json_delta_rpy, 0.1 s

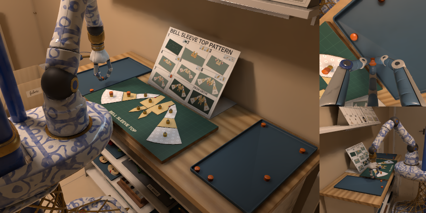R 378 323 54, 1 0 -100, 87 50 1, 12, tips 0 -14 146, 12 7 145, -12 7 146. Base. Camera -207 -798 693, 54 63 -55, 76 -65 0

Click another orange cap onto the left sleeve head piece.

{"arm": {"position": {"x": 5.7, "y": -16.2, "z": 7.1}, "grip": 0.00}}
